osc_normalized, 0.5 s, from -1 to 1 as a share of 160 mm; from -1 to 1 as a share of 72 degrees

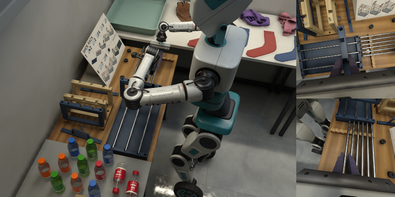R 422 -246 777, -8 51 -85, 99 15 0, 18. L 406 87 910, 20 3 -98, 15 -99 0, 24. Base. Camera -28 1222 2174, 21 -63 -75, -93 -37 4

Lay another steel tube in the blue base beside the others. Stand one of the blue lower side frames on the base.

[0.000, 0.000, 0.000, 0.000, 0.000, 0.000, 0.72, 0.041, -0.247, -0.007, 0.000, 0.000, 0.007, 1.00, 0.000, 0.000, 0.000]
